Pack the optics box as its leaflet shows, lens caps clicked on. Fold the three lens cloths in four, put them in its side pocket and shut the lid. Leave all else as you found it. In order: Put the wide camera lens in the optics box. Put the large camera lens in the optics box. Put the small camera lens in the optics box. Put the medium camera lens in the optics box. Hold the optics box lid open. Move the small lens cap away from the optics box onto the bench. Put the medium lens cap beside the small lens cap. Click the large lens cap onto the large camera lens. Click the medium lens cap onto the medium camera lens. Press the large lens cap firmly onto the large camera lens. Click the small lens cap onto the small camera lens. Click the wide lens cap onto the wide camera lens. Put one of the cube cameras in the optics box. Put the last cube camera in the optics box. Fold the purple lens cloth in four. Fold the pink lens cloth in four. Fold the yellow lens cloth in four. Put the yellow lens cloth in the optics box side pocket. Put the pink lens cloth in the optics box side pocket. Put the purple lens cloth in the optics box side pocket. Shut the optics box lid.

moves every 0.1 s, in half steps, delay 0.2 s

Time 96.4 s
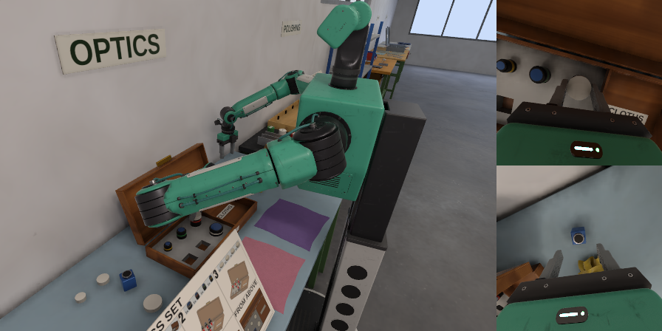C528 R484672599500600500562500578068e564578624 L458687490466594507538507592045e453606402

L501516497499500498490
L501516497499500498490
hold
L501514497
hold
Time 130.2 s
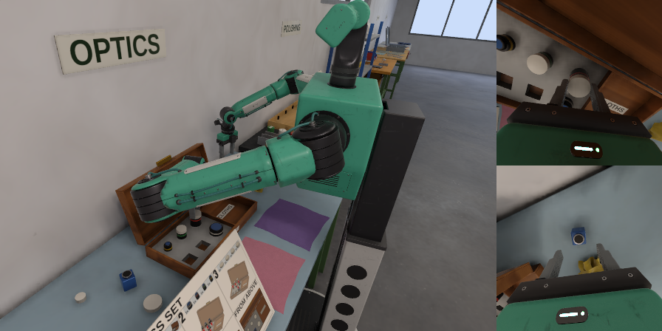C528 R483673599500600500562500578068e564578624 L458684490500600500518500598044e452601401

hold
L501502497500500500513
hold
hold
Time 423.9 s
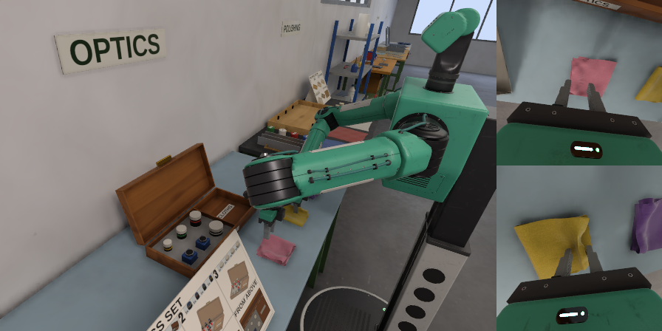C528 R569698527511597521542477588033e603611592 L530678459500600500546500589033e517573381

R504472503491500505500
R500464496493500504500
R495464487493500504489
R492476480495500503500
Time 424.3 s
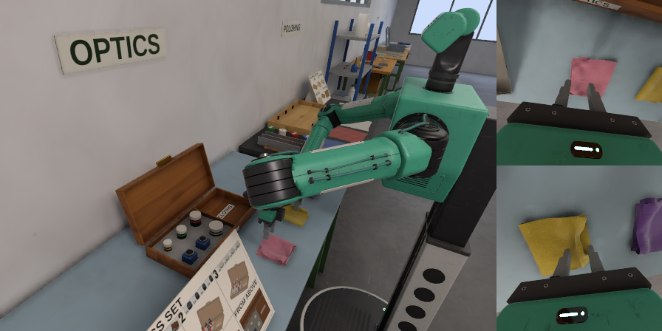C528 R569695527507599513542485589033e607609597 L529678459500600500546500589033e517573381

R492488480
R495494487
hold
hold
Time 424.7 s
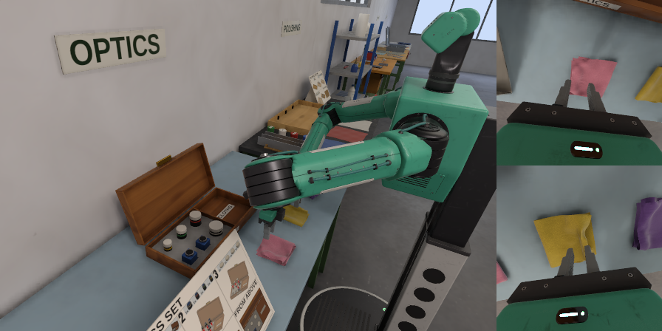C528 R567690524505599509543490590022e606608597 L529678459500600500546500589033e517573381

hold
R499512489500500500489
R496524480500500500486
R497532481
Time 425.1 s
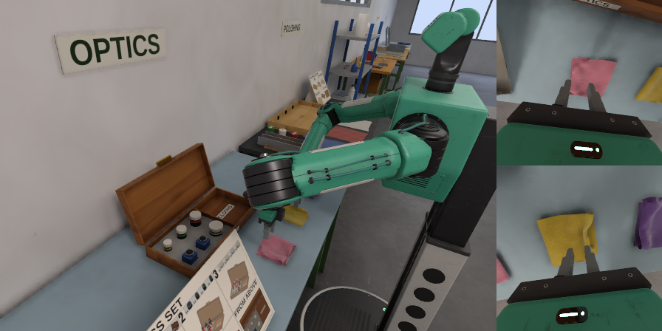C528 R567690523505599509543490590022e605608597 L529678459500600500546500589033e517573381

R500536487
R502532495
R502524499
R503516501
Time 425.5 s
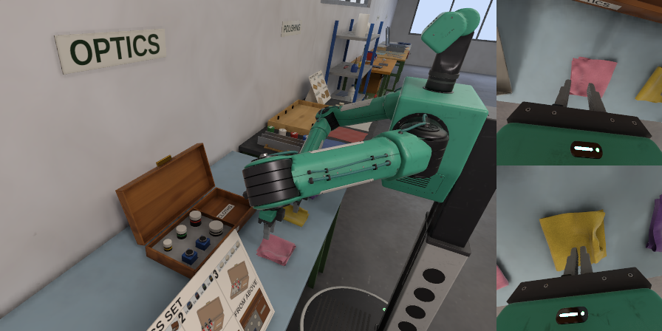C528 R566697519505599509543489590006e604612592 L529678459500600500546500589033e517573381

R503510501
hold
R503500501500500500510
R505500504
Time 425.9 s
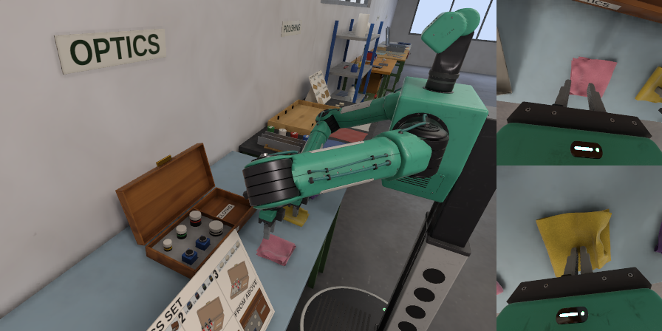C528 R566701519505599509543489590006e604614591 L529678459500600500546500589033e517573381

R506500508500500500510
R506500511496500502500
R507502510495500503509
R508500511495500503500
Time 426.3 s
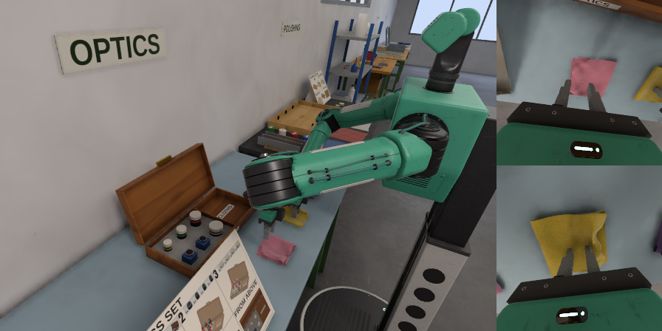C528 R566701520505599509543489590024e604614592 L529678459500600500546500589033e517573381

R508502511496500502509
R507500510496500502500
R507500510496500502509
R507500510
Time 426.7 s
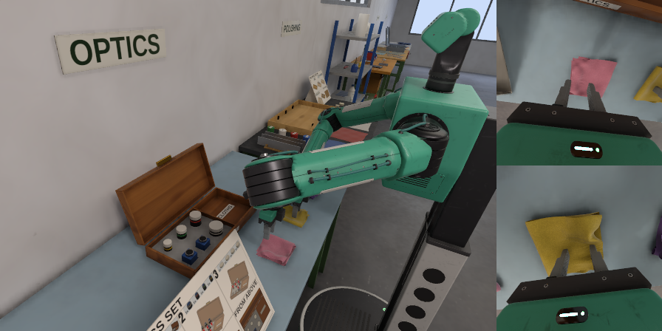C528 R567701522503600505543494590042e608613595 L529678459500600500546500589033e517573381

R507500510499500503509
R507500510
R507500510e512504505
R506500506
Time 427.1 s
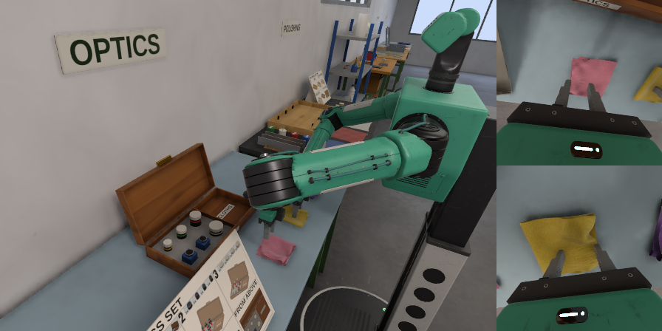C528 R568701524502600503543496590060e610613597 L529678459500600500546500589033e517573381

R504498503
R503488501
R503474501
R502452499
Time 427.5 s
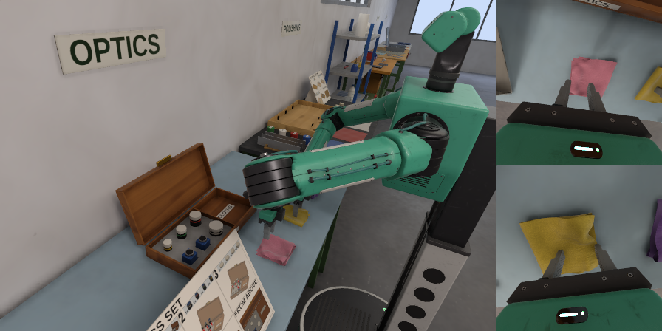C528 R569701525501600503543496590060e612613598 L529678459500600500546500589033e517573381

R502438499
R503456501
hold
R503498501
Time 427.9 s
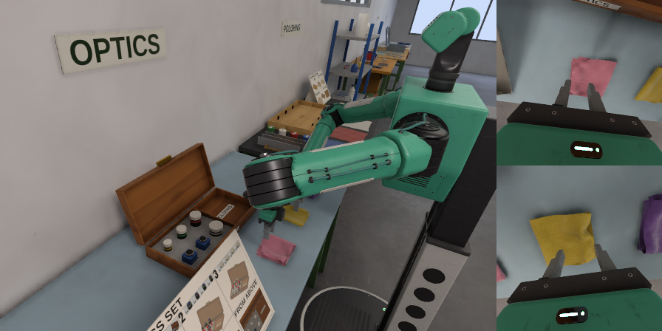C528 R569692525501600503543496590060e611609601 L529678459500600500546500589033e517573381

hold
hold
R480500497504498498473
R457504496507496496460
R446512492507498496460
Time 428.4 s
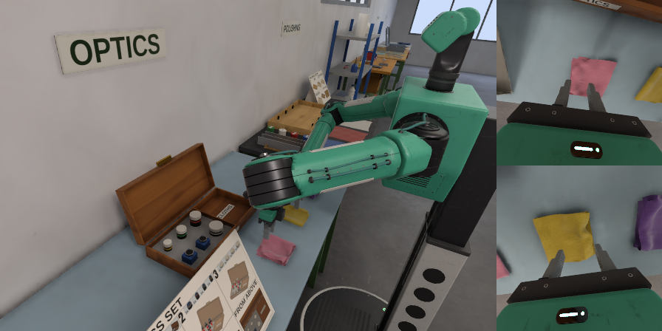C528 R569690525502600503543496590060e611608601 L529678459500600500546500589033e517573381

R450520490507500496477
R465528494
R482534496
R493530499501500502500
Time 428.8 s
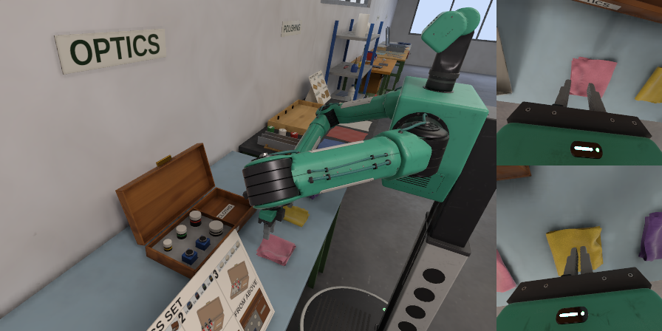C528 R558693523505600509541490591006e603609593 L529678459500600500546500589033e517573381

R500522500
R503516501
R503512501
hold
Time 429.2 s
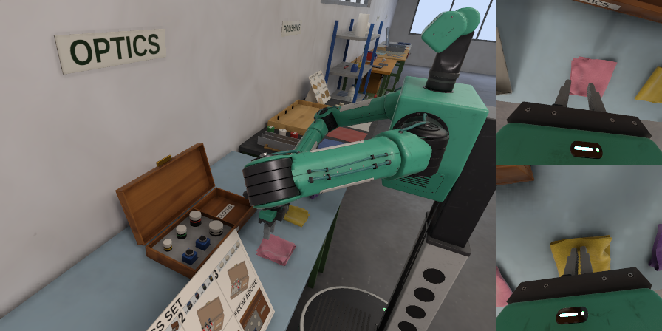C528 R555699523505599510541489590006e601612590 L529678459500600500546500589033e517573381

R503500501500500500510
R503500505
R506500508498500501511
R508500511496500502500
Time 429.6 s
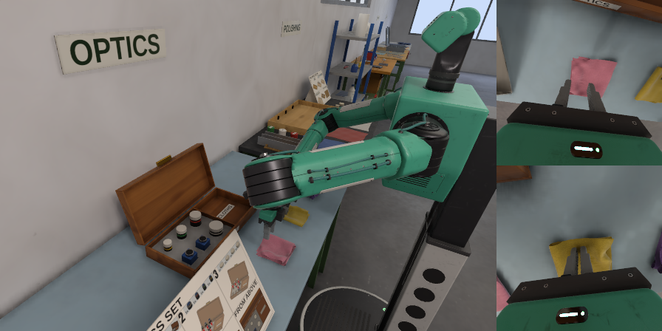C528 R555701523505599510541489590014e601612589 L529678459500600500546500589033e517573381

R508500511496500502510
R507500512496500502500
R507500512495500503510
R507500510
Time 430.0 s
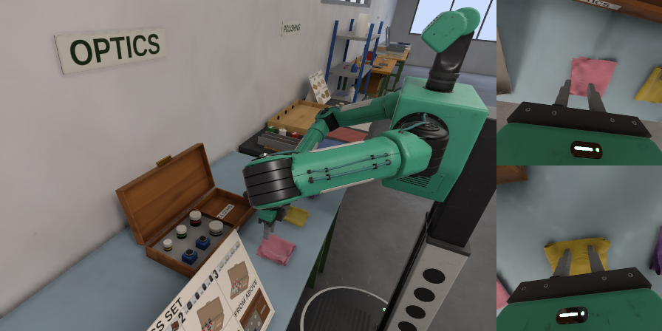C528 R556701525504600508541491591035e603612592 L529678459500600500546500589033e517573381

R507500510496500502510
R508500511
R508500511498500501510
R507500510
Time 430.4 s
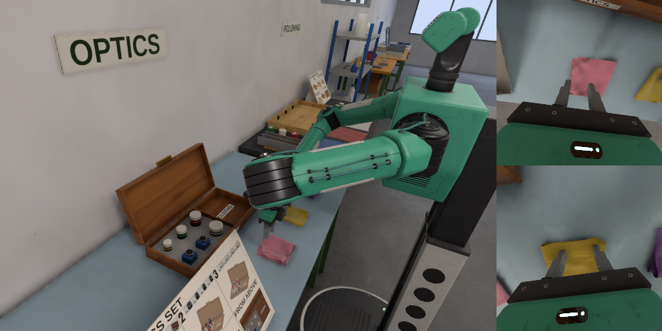C528 R557701527502600505541495591054e606612595 L529678459500600500546500589033e517573381

R506500511498500501500
R504500507500500500497
R504498503500500500500
R503488501
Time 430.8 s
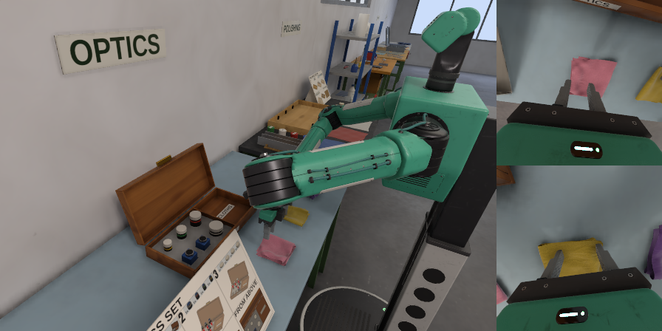C528 R558701529501600503541497591064e608611597 L529678459500600500546500589033e517573381

R503474501
R503450501
R503438501
R502456499
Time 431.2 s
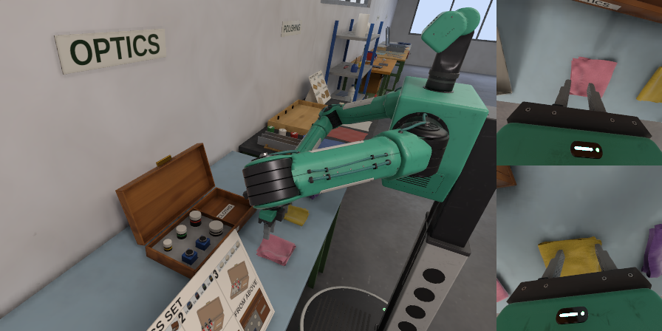C528 R558698530501600503541497591061e609610598 L529678459500600500546500589033e517573381

R502484499500500500503
hold
hold
hold
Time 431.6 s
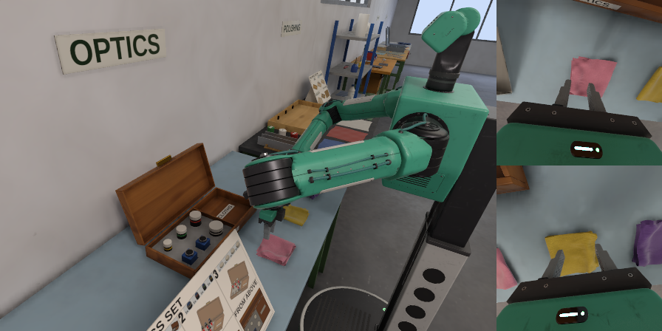C528 R558690529501600503542496591063e608606600 L529678459500600500546500589033e517573381

hold
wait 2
R512494514500500500497 L510498515
R523490531498502501494 L518498529
R530488543 L526500541
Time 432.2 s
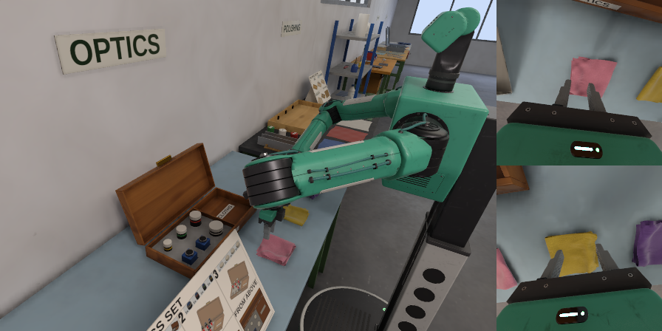C528 R558690530501600503541496591064e608606600 L530678459500600500546500589033e517573381

R534486548498502501497 L529500546
R539484552498502501500 L531502549502498499500
R541486555498500501496 L533504555
R543488561498500501500 L538506559e485514571
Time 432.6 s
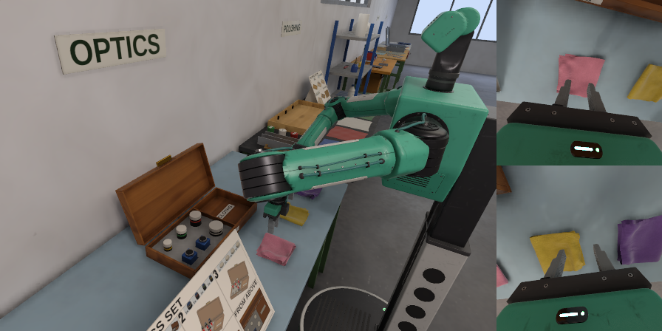C528 R565687539501600502543498590055e616603607 L534679468500600500545500589033e514575390

R545488564498502501495 L539508561
R547492568498502501500 L539510565
R548496570498502501496 L539514565502498499500
R546500566 L538516564
